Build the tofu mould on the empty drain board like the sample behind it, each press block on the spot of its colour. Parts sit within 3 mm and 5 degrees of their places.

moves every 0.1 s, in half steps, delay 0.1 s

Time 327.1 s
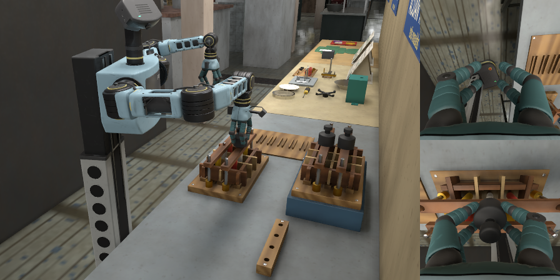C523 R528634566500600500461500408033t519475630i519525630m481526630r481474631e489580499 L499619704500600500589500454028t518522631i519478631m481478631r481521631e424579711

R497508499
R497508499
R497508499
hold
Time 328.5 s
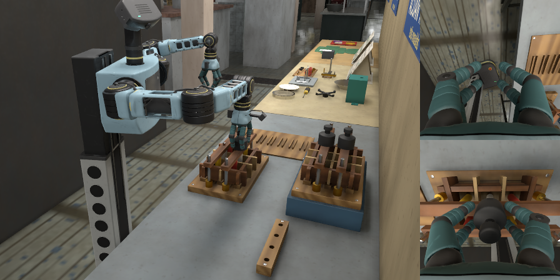C523 R528638566500600500461500408052t519466631i519534631m481534631r481466631e489581499 L499619704500600500589500454028t518522631i519478631m481478631r481521631e424579711

hold
hold
R499492498
R499480498
R496456498
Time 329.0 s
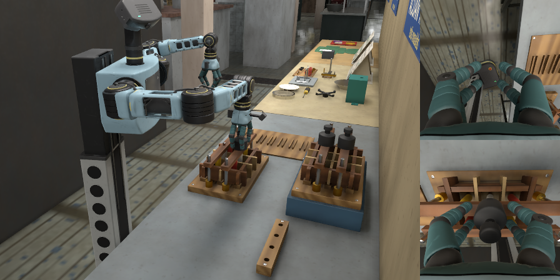C523 R528637566500600500461500408058t518463631i519537631m481537631r481463631e489581499 L499619704500600500589500454028t518522631i519478631m481478631r481521631e424579711

R494430494
R488414482
R478414464
R464430440
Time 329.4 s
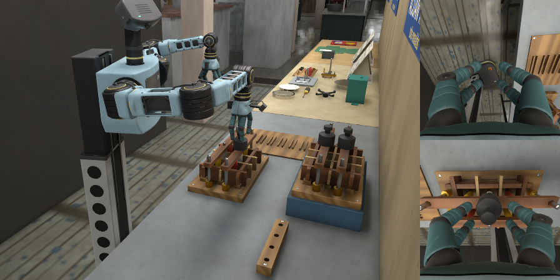C523 R527629565500600500461501408058t518463631i519537631m481537631r481463631e489577499 L499619704500600500589500454028t518522631i519478631m481478631r481521631e424579711

R447454415
R436476394
R426490379
R421496372e402506395
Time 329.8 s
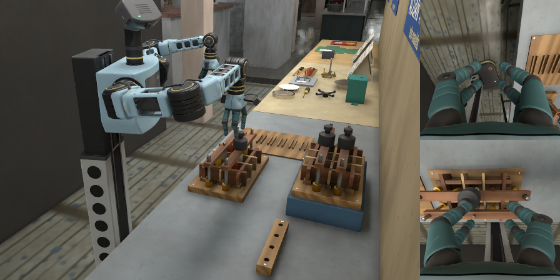C523 R519619552501600501461501408058t518463631i519537631m481537631r481463631e482574488 L499619704500600500589500454028t518522631i519478631m481478631r481521631e424579711

R420498371
R418500372
R418500372
R418502372
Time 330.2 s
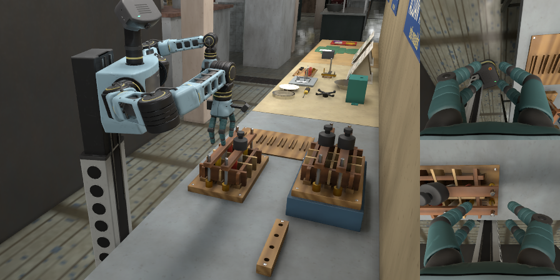C523 R507619532501600501461501408058t518463631i519537631m481537631r481463631e465576472 L499619704500600500589500454028t518522631i519478631m481478631r481521631e424579711

R420502371
R418502372
R418502372
R417500373
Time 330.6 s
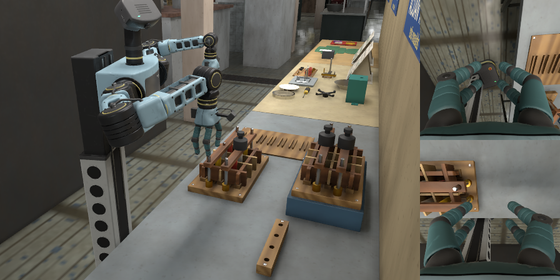C523 R495619512501600501461501408058t518463631i519537631m481537631r481463631e443581461 L499619703500600500589500454028t518522631i519478631m481478631r481521631e425579711

R417500373
R416500371
R417500373e365534521
R416502371e380534530
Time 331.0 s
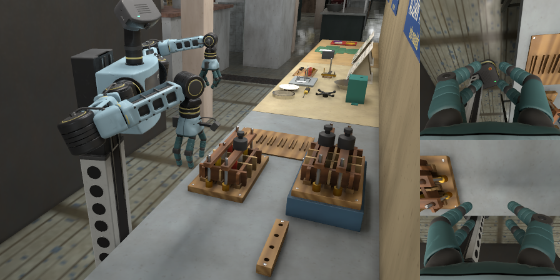C523 R483619492501600501461501408058t518463631i519537631m481537631r481463631e419585459 L499619703500600500589500454028t518522631i519478631m481478631r481521631e425579711

R417502373e386524535
R417502373e393500541
R417502373e399476547 Le500500500
R416504371e408456550
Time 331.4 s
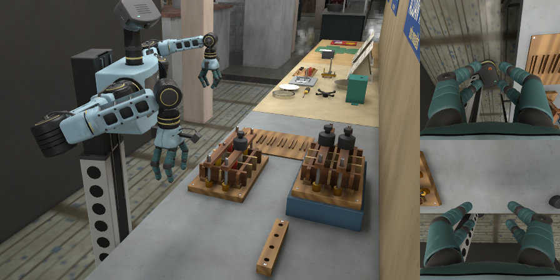C523 R470619472501600501461501408058t518463631i519537631m481537631r481463631e400589464 L499618703500600500589500454028t518522631i519478631m481478631r481521631e425579711

R416506371e423440550
R416508371e436434548
R416510371e452450540
R416514371
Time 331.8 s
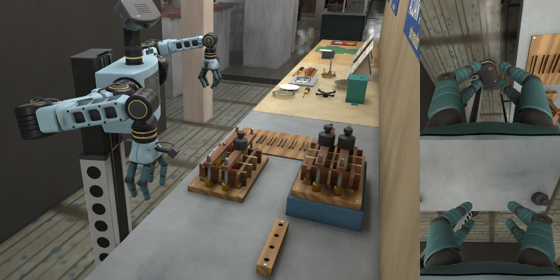C523 R457620452500600502461502408058t518463631i519537631m481537631r481463631e387582472 L499619703500600500589500454028t518522631i519478631m481478631r481521631e425579711

R417520373
R416530376
R417538377
R420550381e506510494
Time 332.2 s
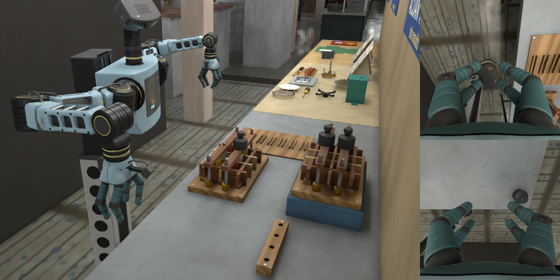C523 R445624432500600502461502408058t518463631i519537631m481537631r481463631e383578475 L499618703500600500589500454028t518522631i519478631m481478631r481521631e425579711

R424564387
R430580400
R441596417
R457600440
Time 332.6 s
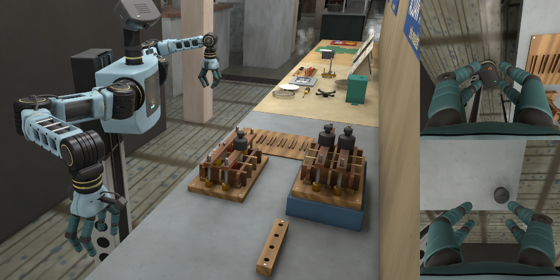C523 R434634415501600502461502408058t518463631i519537631m481537631r481463631e385580474 L499618703500600500589500454028t518522631i519478631m481478631r481521631e425579711

R473594463
R485578481
R492558491e502518499
R496536498e500512500
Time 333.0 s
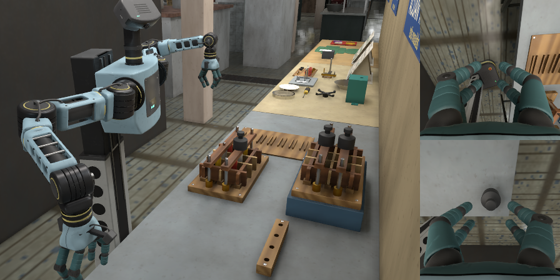C523 R429648409500600501461501408058t518463631i519537631m481537631r481463631e387582471 L499618703500600500589500454028t518522631i519478631m481478631r481521631e425579711

hold
hold
R500502500
hold
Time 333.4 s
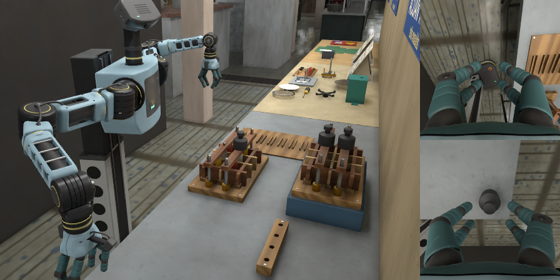C523 R429652409500600500461500408058t518463631i519537631m481537631r481463631e387584471 L499618703500600501589500454028t518522631i519478631m481478631r481521631e425579711

hold
hold
hold
R501500502
R502500503
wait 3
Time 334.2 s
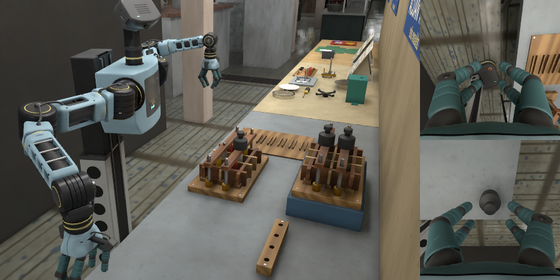C523 R429652409500600500461500408058t518463631i519537631m481537631r481463631e387584471 L499618703500600501589500454028t518522631i519478631m481478631r481521631e425579711

R501512502499502498500
R502526503
R502544503
R501558502
R500566500
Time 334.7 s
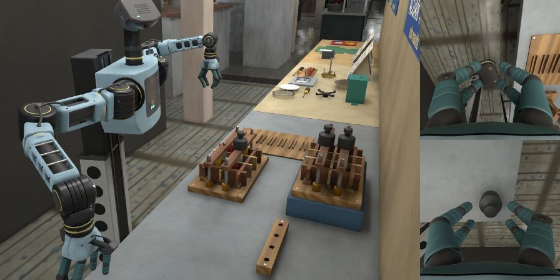C523 R430655409500600500461500408058t518463631i519537631m481537631r481463631e387584471 L499618703500600500589500454028t518522631i519478631m481478631r481521631e425579711

R500566500
R500554500e509516492
R501540502e507512496
R498524501e502508499
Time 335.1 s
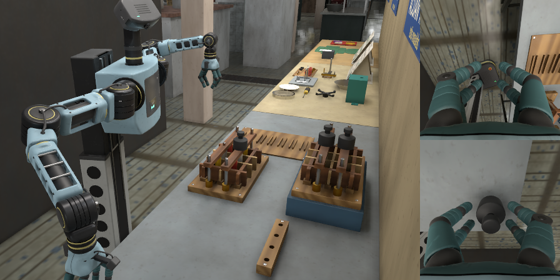C523 R430665409500600500461500408058t518463631i519537631m481537631r481463631e390586470 L499618703500600500589500454028t518522631i519478631m481478631r481521631e425579711

Re500504500 Le497494499
hold
hold
hold
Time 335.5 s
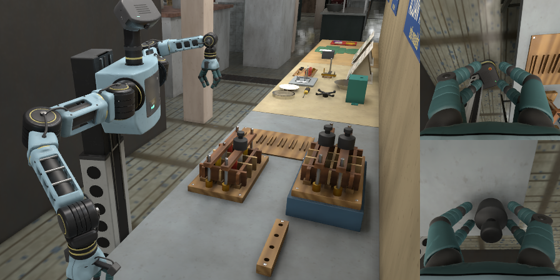C523 R430668409501600500461500408058t518463631i519537631m481537631r481463631e390587469 L499618703500600500589500454028t518522631i519478631m481478631r481521631e425579711

hold
Rt500506500i500494500m500494500r500506500
Rt500512500i500488500m500488500r500512500
Rt500512500i500488500m500488500r500512500
Rt500503499i500496499m500496499r500504499
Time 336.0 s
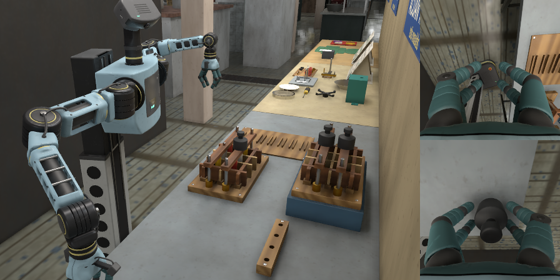C523 R430668409501600500461500408048t518468631i519533631m481533631r481467631e390587469 L499618703500600501589500454028t518522631i519478631m481478631r481521631e425579711

Rt500508497i500486496m500485496r500514496
Rt500517494i500472490m500471490r500527490
R501496502t500523491i500464484m500463484r500536484
R501484502
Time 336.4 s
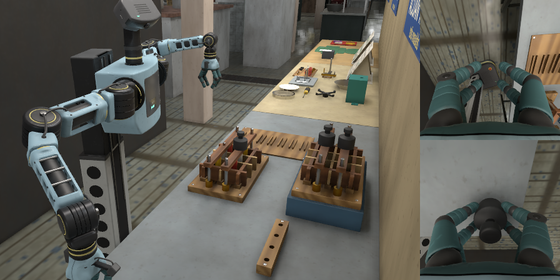C523 R430669409501600500461500408034t518475630i519526630m481527630r481474630e390587469 L499618703500600501589500454028t518522631i519478631m481478631r481521631e425579711

R501466502
R503434505
R507402514e478480515
R520374530e473474521
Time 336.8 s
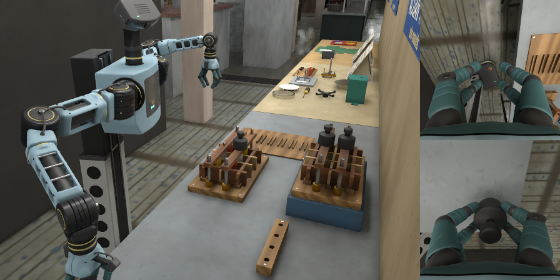C523 R430663409501600500461500408033t519476629i519525630m481526630r481475630e389586470 L499618703500600501589500454028t518522631i519478631m481478631r481521631e425579711

R533362545e475474520
R547368562
R560380578
R570398593
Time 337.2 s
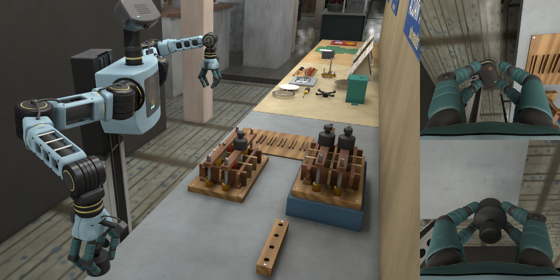C523 R435643416501600500461500408033t519476629i519525630m481526630r481475630e385582473 L499618703500600501589500454028t518522631i519478631m481478631r481521631e425579711

R576412606e494486506
R580426615e500496500
R582438618
R583450623
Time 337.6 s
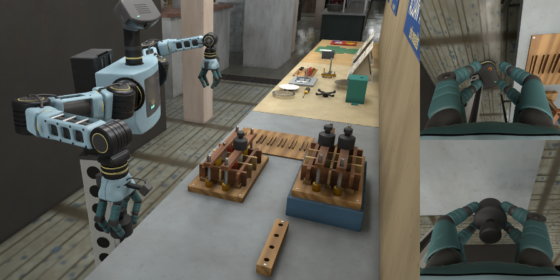C523 R447630432500600499461499408033t519476629i519525630m481526630r481475630e383579475 L499618703500600501589500454028t518522631i519478631m481478631r481521631e425579711

R582458626
R583466630
R580472634e545502470
R579478635e558508464
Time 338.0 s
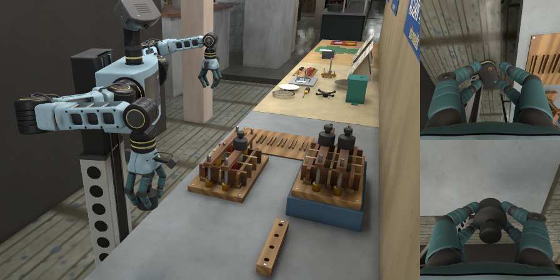C523 R460624451500600499461499408033t519476629i519525630m481526630r481475630e386578472 L499618703500600501589500454028t518522631i519478631m481478631r481521631e425579711

R577482636e569514459
R576486637
R574488638
R572492639
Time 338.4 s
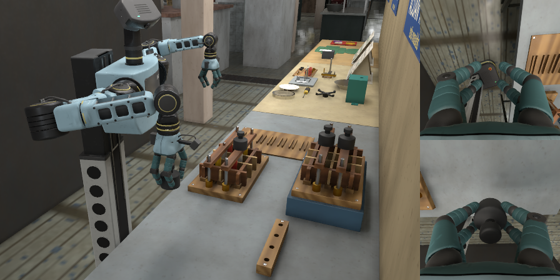C523 R473622472500600499460499408033t519476629i519525630m481526630r481475630e396580466 L499618703500600501589500454028t518522631i519478631m481478631r481521631e425579711

R569492642
R567494643
R564496642
R563496643503500501500
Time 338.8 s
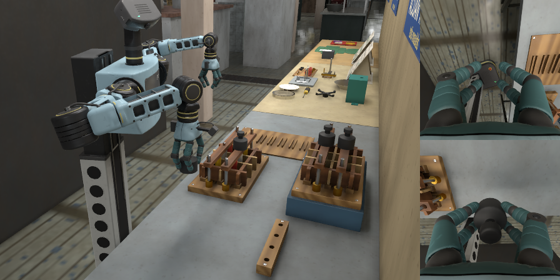C523 R484621494500600499460499408033t519476629i519525630m481526630r481475630e415582460 L499618703500600501589500454028t518522631i519478631m481478631r481521631e425579711

R561496644t500520493
R558496647e679524534
R556494648
R553494647e660502566 Le503504501
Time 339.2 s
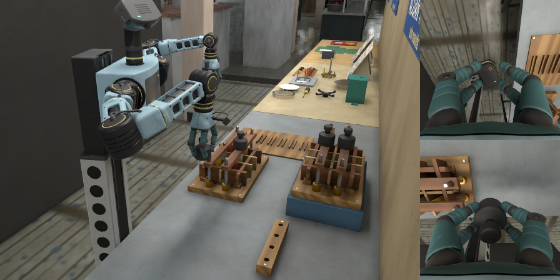C523 R494622516500600499460499408033t519476629i519525630m481526630r481475630e443588461 L499619703500600501589500454028t518522631i519478631m481478631r481521631e425579711

R551494647e650486580
R549496648e634470588 Le500496500
R546496647e623464600
R545498648e611470608
